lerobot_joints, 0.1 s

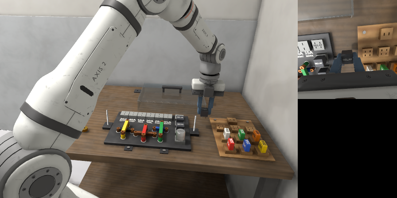R joints 17 38 87 0 55 -38, 635 -177 73, 0 0 -100, 36 -93 0, 27. Torso joints 469. Base. Camera -94 -317 458, 80 42 -43, 47 -88 1
{"j1.pos": 17.1, "j2.pos": 38.1, "j3.pos": 87.0, "j4.pos": 0.1, "j5.pos": 54.7, "j6.pos": -38.1, "grip.pos": 24, "t1.pos": 468.7, "forward.pos": 0.0, "left.pos": 0.0, "turn_left.pos": 0.0}

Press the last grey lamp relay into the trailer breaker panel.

{"j1.pos": 12.1, "j2.pos": 35.9, "j3.pos": 91.2, "j4.pos": 0.4, "j5.pos": 53.0, "j6.pos": -33.2, "grip.pos": 1, "t1.pos": 468.7, "forward.pos": -0.3, "left.pos": 0.0, "turn_left.pos": 0.0}
